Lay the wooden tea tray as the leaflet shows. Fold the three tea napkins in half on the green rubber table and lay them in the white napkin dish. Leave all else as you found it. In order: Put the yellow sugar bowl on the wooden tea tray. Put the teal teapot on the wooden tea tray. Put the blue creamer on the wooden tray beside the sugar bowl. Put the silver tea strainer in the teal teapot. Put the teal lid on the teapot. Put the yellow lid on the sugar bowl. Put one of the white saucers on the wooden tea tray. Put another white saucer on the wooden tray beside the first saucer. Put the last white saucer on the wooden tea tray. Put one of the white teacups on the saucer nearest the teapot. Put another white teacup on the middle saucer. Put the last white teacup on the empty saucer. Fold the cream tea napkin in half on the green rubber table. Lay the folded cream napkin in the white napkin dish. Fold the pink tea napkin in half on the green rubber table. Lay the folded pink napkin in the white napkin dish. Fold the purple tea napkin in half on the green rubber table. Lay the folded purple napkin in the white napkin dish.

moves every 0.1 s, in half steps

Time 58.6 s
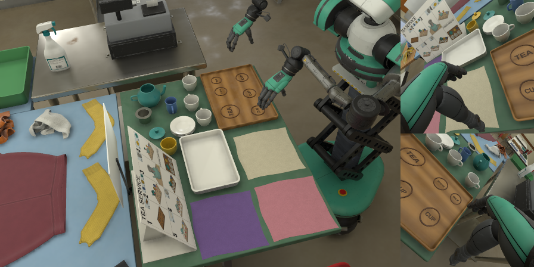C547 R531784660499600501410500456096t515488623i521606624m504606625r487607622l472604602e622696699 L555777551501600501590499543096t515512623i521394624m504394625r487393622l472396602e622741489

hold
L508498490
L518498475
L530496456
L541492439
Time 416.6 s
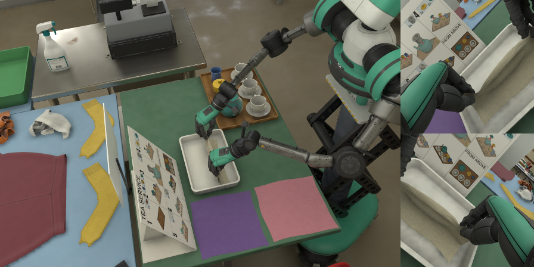C547 R483803529491599489410487459000t514539625i521551626m504550626r488547621l472548609e563750610 L495804485487599503599513495000t515464625i521450625m504453625r488453621l472451609e605760452

R479514495497500503500 L481516496
R478514497 L479516495
R479514495 L479514495
R479516495 L479514493
R479514495 L477514495
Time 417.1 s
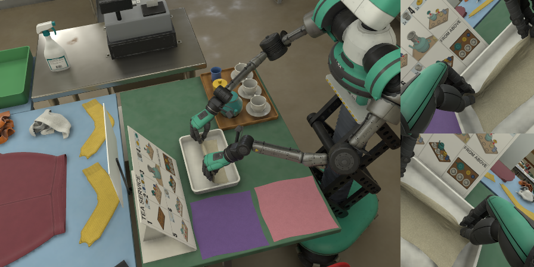C547 R477807527490599487410486459000t514539625i521551626m504550626r488547621l472548609e562750604 L489809484486599502599514495000t515464625i521450625m504453625r488453621l472451609e601759455

R477514495 L477512495
R477514495 L477514495
R477514495 L477514495
R477510495 L477512495
R477508495 L477508495
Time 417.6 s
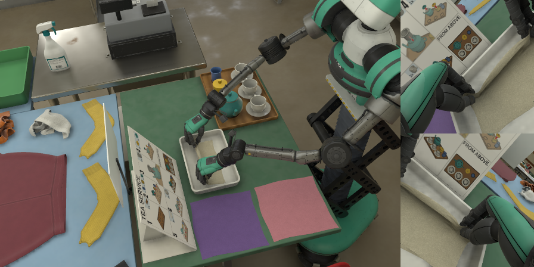C547 R471811526490599487410486459000t514539625i521551626m504550626r488547621l472548609e560749597 L483812483486599502599514495000t515464625i521450625m504453625r488453621l472451609e595756460

R481508496 L481506494
R486504497 L486504497
R494502499
L498500500
hold
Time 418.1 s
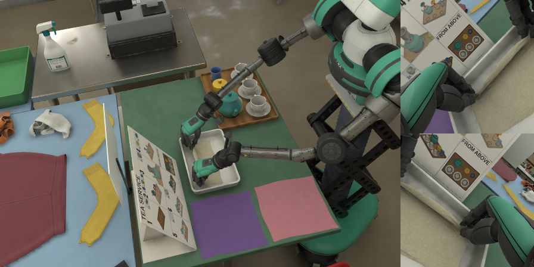C547 R467812525490599487410486459000t514539625i521551626m504550626r488547621l472548609e558748592 L479814482486599502599514495000t515464625i521450625m504453625r488453621l472451609e592754462

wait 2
Rt502508497i499494498m500499499r500502501l500502500 Lt501490497i500505498m501500500r500498500l500499500
Rt501500499i500503500m500506500r499509501l499508501 Lt501498498i500497500m500492501r499491501l499493501
Rt501492500i500513501m500512500r500514501l499519501 Lt500506499i500487501m500484501r500485501l499482501
Rt501489500i500515500m500515500r500516500l500518500 Lt500509499i500485500m500487499r500481501l500480501
Rt501489500i500515500l501512499 Lt500509500i500484499m500487500r501488500l501487499
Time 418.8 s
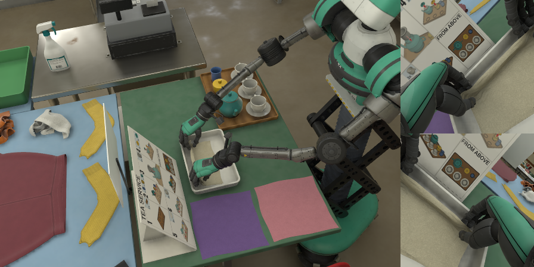C547 R467812525490599487410486459016t515531625i521562626m504563626r487562622l472566610e558748593 L479814482486599502599514495015t515469624i521440626m504439625r487436622l471433611e592754462

R500500500i500507499r500507499l501505499 Li500491499m500493500
Rt500498500i500502499
Rm500502500r500502500
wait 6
Rm500499500
hold
hold
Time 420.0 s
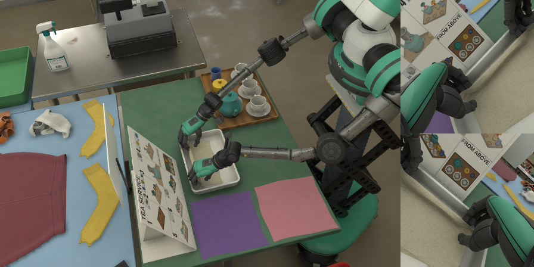C547 R467812525490599487410486459024t515527625i521566625m504566625r487567622l472569609e558748592 L479814482486599502599514495025t515473624i521433625m504433625r488434622l472431609e592754462

R500488500 L502488500
R502476500 L502476500
R504464501 L504464501
R506458501 L508456502e507494477
R512454503 L514454501
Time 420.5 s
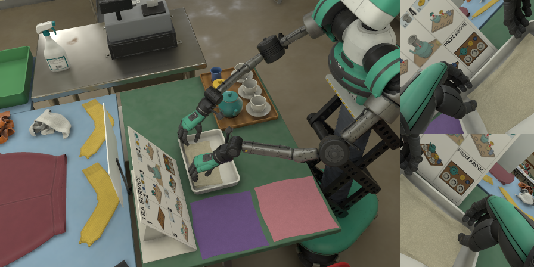C547 R468804525490599488410486459024t515527625i521566625m504566625r487567622l472569609e558747596 L480805482486599502599514495025t515473624i521433625m504433625r488434622l472431609e593753459

R521456505 L522456503
R529464509e501496539 L529464507
R533468510 L533468508
R539476511 L539476507
R542484512 L545484508
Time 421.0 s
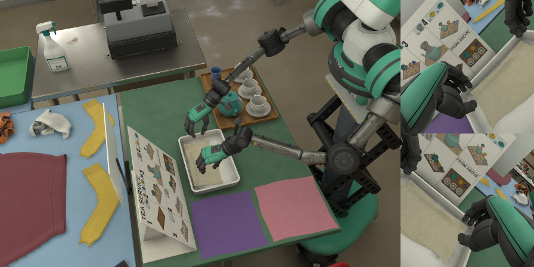C547 R476796527490599487410485460024t515527625i521566625m504566625r487567622l472569609e560747607 L488797483486599502599514495025t515473624i521433625m504433625r488434622l472431609e599756452

R544488512 L547490509
R548490513 L547492509
R548492513 L547492509
R548492513 L549492509
R548494513 L549494509
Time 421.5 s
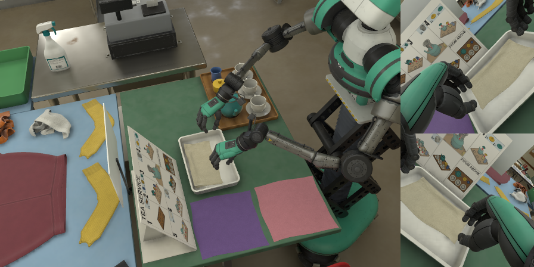C547 R490793531489599487410485460024t515527625i521566625m504566625r487567622l472569609e565748617 L503794486486599502599514495025t515473624i521433625m504433625r488434622l472431609e609759447

R544494512 L545494508
R537494510 L537494507
R527494508 L527494506
R513496505 L514498503
R504500501e495492503
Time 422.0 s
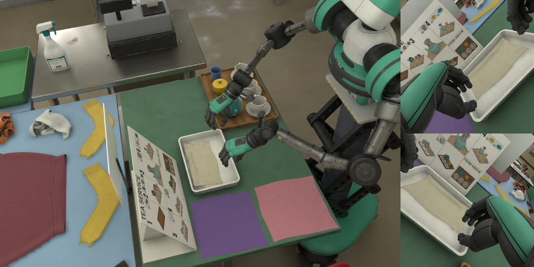C547 R497792534489599487410485460024t515527625i521566625m504566625r487567622l472569609e569749623 L510793487486599502599514495025t515473624i521433625m504433625r488434622l472431609e615761444

Re494494501
hold
B500501500
B501508500
B503522500
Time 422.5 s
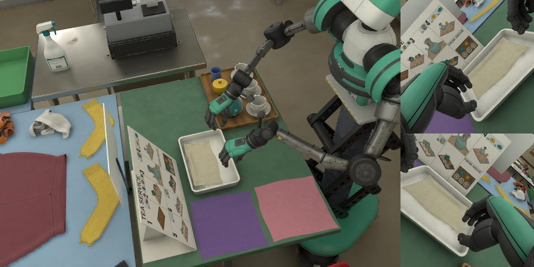C547 R497792533490599487410485460024t515527625i521566625m504566625r487567622l472569609e568748622 L510793487486599502599514495025t515473624i521433625m504433625r488434622l472431609e615761443

B506536500
B507546500
B507551501
B507550501
B507542500
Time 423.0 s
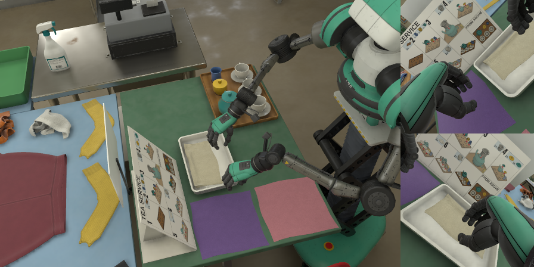C547 R500792504490599488410486459024t515527625i521566625m504566625r487567622l472569609e570748597 L512794458486599503599514495025t515473624i521433625m504433625r488434622l472431609e617761418

R500500508500500500500 B505530500
B502515500
L500498510
hold
hold
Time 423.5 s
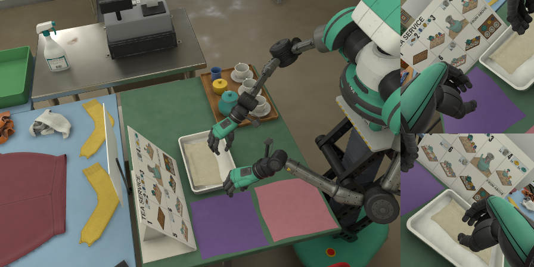C547 R500792500490599488410486459024t515527625i521566625m504566625r487567622l472569609e571748589 L513793454486599502599514495025t515473624i521433625m504433625r488434622l472431609e618761410

hold
hold
hold
hold
hold
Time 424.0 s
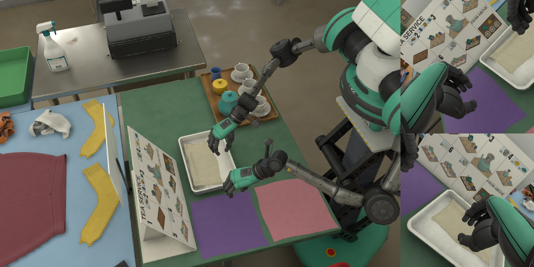C547 R500792499490599488410486459024t515527625i521566625m504566625r487567622l472569609e571748589 L513793453486599502599514495025t515473624i521433625m504433625r488434622l472431609e618761410

hold
R502500498 L502500498r500499500
R512502494t500494500i500506500m500506500r500506500l500506500 L512502494t500506500i500494500m500494500r500494500l500494500
R523502489500502498500t500489500i500511500m500512500r500511500l501511500 L523504489500498498500t500511500i500489500m500488500r500489500l500489500
R537504484t500486500i500514500m500515500r500512500l501512500 L537506484502498498500t500514500i500486500m500486500r500489500l501488500
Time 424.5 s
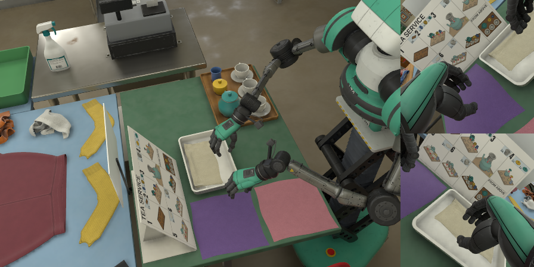C547 R502793498490599488409486460033t515523625i521571625m504571625r487572622l472574609e571749589 L515794452487599502599513496034t515478624i521428625m504428625r488428622l472426609e620761409

R548508478500502498500m500510500r500510500 L546508480502496498500r500490499
R553508475501504496500l500505500 L551508477503496497500l500495500
R553508475501504496500 L551508475503496497500l500497500
R551508475500504498500 L549510476503496497500
R551508477500504498500l500501500 L549510476
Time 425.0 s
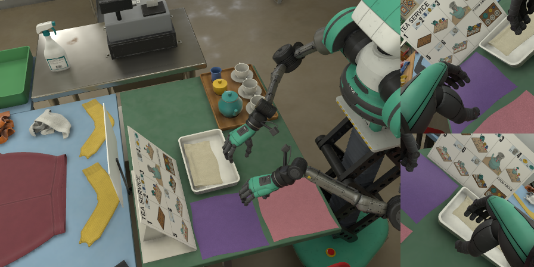C547 R517795491492599489408488463053t515513625i521581625m504581625r487582622l473583609e574753587 L530797446489599504599511500054t515488624i521419625m504419625r488418621l473416609e632760402

R552508477501502496500 L551508477501498496500
R553508475501502496500 L551508477503496497500
R551508475501504496500e506514483 L549510476503496497500
R551508475e506514483 L551510477503496497500
R551508477500502498500e508516481 L549510476
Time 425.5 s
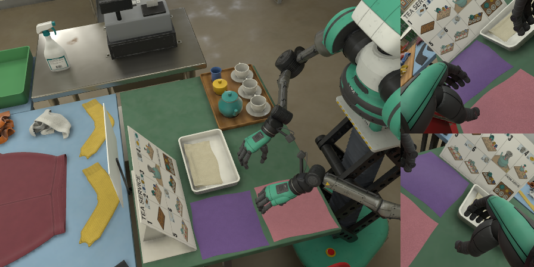C547 R531798485494599489407491466053t515513625i521581625m504581625r487582622l473584609e577758583 L544799439491599506600509504054t515488624i521419625m504419625r488418621l473416609e646755395

R552510477501504496500e511518480 L549510476503498497500
R552508477501504496500 L551510477503496497500
R551508475501502496500 L551510477501496496500
R551510477501502496500 L548512478501496496500
R550512479500504498500 L548514478503496497500
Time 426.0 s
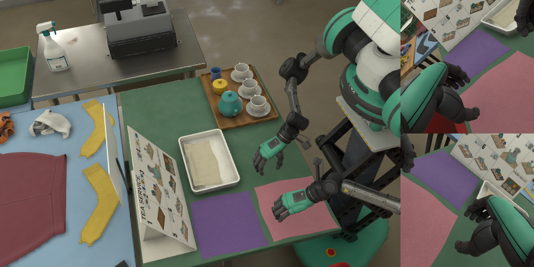C547 R546801478497599490405494469053t515513625i521581625m504581625r487582622l473584609e580763577 L557802433493599508600506507054t515488624i521419625m504419625r488418621l473416609e657745389

R550518479 L548518480
R547522482 L545522484
R545526484500500498500 L542528487
R540532487 L538532488
R531538489e512510491 L531538489e513484497
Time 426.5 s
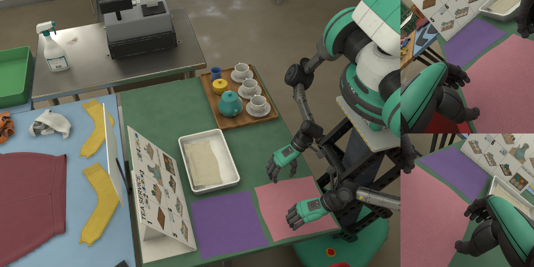C547 R558808474498599490405495470053t515513625i521581625m504581625r487582622l473584609e586768572 L569809428494599508600506508054t515488624i521419625m504419625r488418621l473416609e666736385

R524542493e510508494 L523540491e510498502
R513536495e509506498 L511536496e508512508
R507528497 L504528499e506516510
R502514500 L502514500e503510507
Le502504502
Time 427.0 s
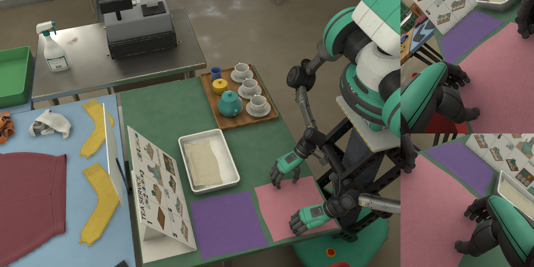C547 R560815473498599490405495469053t515513625i521581625m504581625r487582622l473584609e588769571 L571817427494599508600506508054t515488624i521419625m504419625r488418621l473416609e667737387

hold
R500500500
hold
hold
hold
R500498498
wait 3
R500502500 L500500500
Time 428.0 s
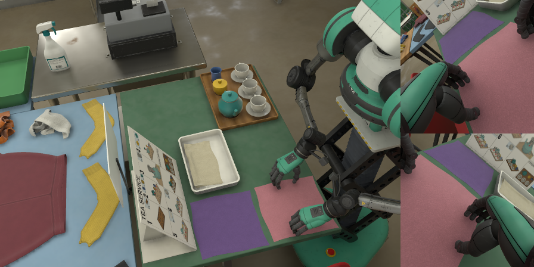C547 R560815473498599490405495469053t515513625i521581625m504581625r487582622l473584609e587769571 L571817427494599508600505508054t515488624i521419625m504419625r488418621l473416609e668737387

R500504500 L500504500
R500506500 L500506500
R500508500 L500506500
R500508500 L500506502
R500508500 L498506502
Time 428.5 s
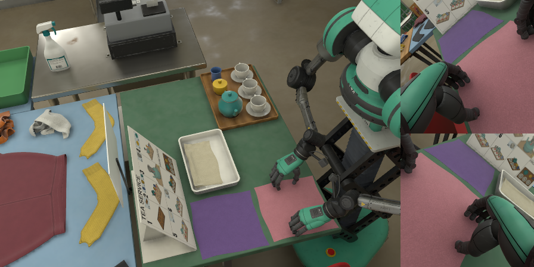C547 R560817472498599490405495469054t514512625i521581625m504581625r487582622l473584609e588770571 L571818428494599508600506508055t514488624i521419625m504419625r488418621l473416609e668739387

R500508500 L500508500
Rt501500500
R500508500 L500506500t502499500
Rt501499500 Lt502499500
hold
Lt503498500
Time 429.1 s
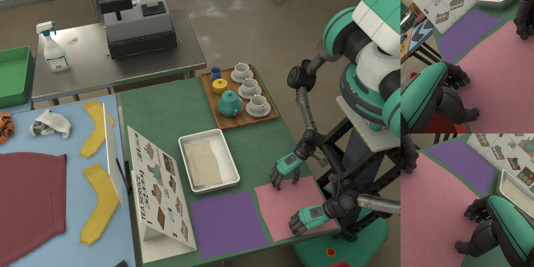C547 R560817472498599490405495469054t514512624i521581625m504581625r487582622l473584609e588770571 L571818428494600508600505508055t514488624i521419625m504419625r488418621l473416609e667739387

Rt502499500
R500506500 Lt503498501
hold
L500506500t504498501
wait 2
R498506500t501505500i500495500m500495500r500495500l500495500 L498508500t502495500i500505500m500505500r500505500l500504500
R496506499 L496506499t501495500
R494506499500500502500i500495500m500495500r500495500l500495500 L494506499502500502500t501495500i500505500m500505500l500504500
R492506498499500504500i500495500m500495500r500495500l500495500 L492506498i500505500m500505500r500504500l500504500
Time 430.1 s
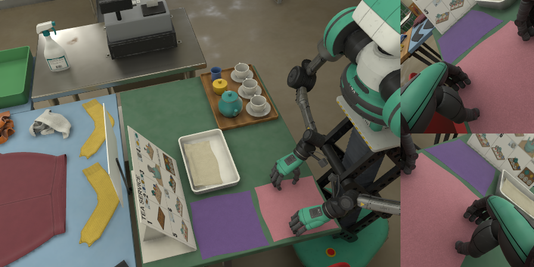C547 R560817472498599490405495469049t514512624i521576625m504576625r487577622l473579609e588770571 L571818428494599508600505507051t514489625i521424625m504424625r488423621l473420609e667739387

R490506498t501501500i500495500m500495500r500495500l500495500 L490506498t501500500i500505500m500505500r500504500l500504500
R488506497i500495500m500495500r500495500l500495500 L490506500499500504500i500505500m500505500r500504500l500504500
R488506497499502504500t501502500i500495500m500495500r500495500l500495500 L490504500t501499500i500505500m500505500r500504500l500504500
R490506498t501503500i500495500m500495500r500495500l500495500 L490504498t501499500i500505500m500505500r500504500l500505500
R490506498t501504501i500495500m500495500r500495500l500495500 L490504498501498504500i500505500m500505500r500504500
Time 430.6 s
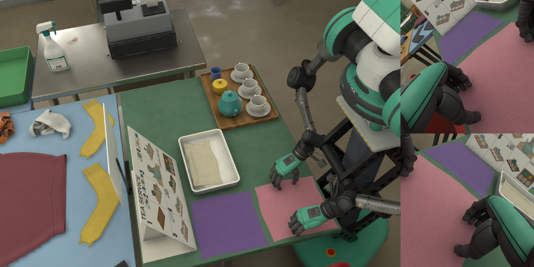C547 R558817472497599489405494469048t514505624i521568625m504568625r487569622l472571609e588770570 L569818428493599508600506507050t514496624i521432625m504432625r488429621l473427609e666740388

R490506498i500495500m500495500r500494500l500495500 L490504498t501498500i500505500m500505500r500504500l500505500
R490506498499500504500t501504501i500495500m500495500r500494500l500495500 L490504498i500505500m500505500r500504500l500505500
R488506497t501504500i500495500m500495500r500494500l500495500 L490504498i500505500m500505500r500504500l500505500
R488506497501502504500t502503500i500495500m500495500r500494500l500495500 L490504500499500504500t501496500i500505500m500505500r500504500l500505500
R490506498t501503500i500495500m500495500r500494500l500495500 L490504500i500505500m500505500r500504500l500505500
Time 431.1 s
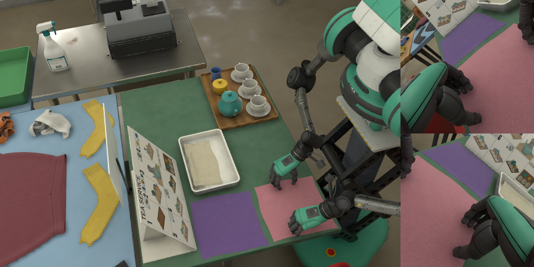C547 R557817471496599490405493470045t514501624i521561625m504561626r487560622l472563609e587769570 L567818428492599508599508508045t514499624i521439625m504439625r488435621l472434609e666741388

R490506498499500504500i500495500m500495500r500494500l500495500 L490504498t501496500i500505500m500505500r500504500l500505500
R488506497i500495500m500495500r500494500l500495500 L490504498i500505500m500505500r500504500l500505500
R486506499499502504500t501503500i500495500m500495500r500494500l500495500 L490504498501500504500i500505500m500505500r500504500l500505500
R486506497499502506500i500494500m500494500r500494500l500495500 L490504498i500505500m500505500r500504500l500506500
R488504497i500494500m500494500r500494500l500495500 L490504498i500506500m500506500r500504500l500506500
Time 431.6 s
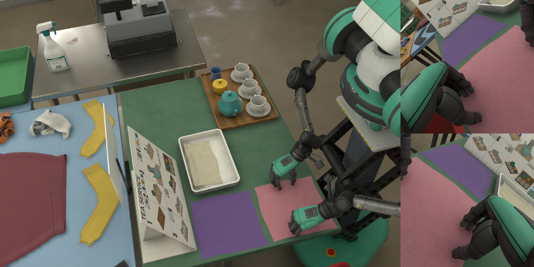C547 R555817471495599489405492470040t514498624i521553626m504553626r487551622l472555609e587769569 L566818427490599508599509507037t515498624i521446626m504447626r488441621l472443609e666742389

R488504497t501502500i500494499m500494499r500495499l500494500 L490504498499498504500i500506499m500506499r500504500l500506500
Rt500503501m500497500l501494500 L492504498i500506498m500506499r500504500l500506500
Rt500510501i499496499m500499499 Lt500491500i500502499m500501499r500507500l500506500
Rt500505500i500499500m500498500 Lt500485500i500503499m500500499r500509500
Ri500498500l500499500 Lt500495500i500501500m500501500r500503500
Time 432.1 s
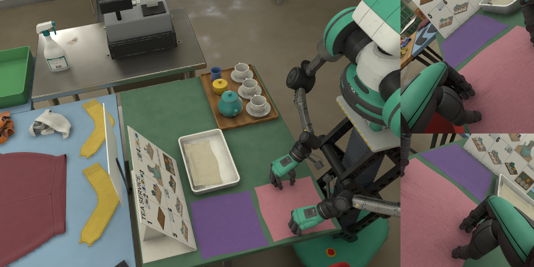C547 R554817470494599489405491470035t515498624i521548625m504548625r487547621l473549609e587769569 L565818427490599508599510508029t515496624i521452624m504452624r488449622l472451610e666743389

Rt501507501i500498499 Lt500487500i500503499m500504500r500504500
Rt500502500i500499500 Lt501481499i499507498m500505500
Rt500510500i500499499m500499499 Lt501474497i499509496m501505498
Rt501518500i500497498m500497498 Lt501476497i499507497
Rt501523500i499494497m500496498 Lt501485497
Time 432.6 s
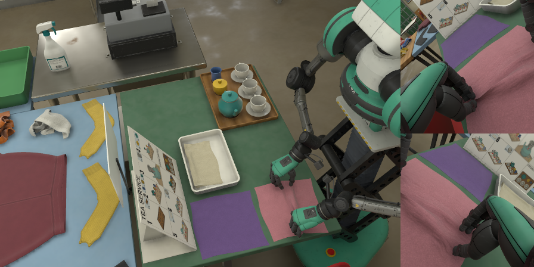C547 R554817470494599489405491470024t515504624i521542622m504545624r487547621l472549609e587769569 L565818427489599508599510508000t515474623i520460622m505457623r488453622l472451609e666744390

Rt501525498i499495498m500496498
Rt501523498 Lt501490498
Rt501518498m500499500
Rt500511498 Lt501490498
R498502502500500502500
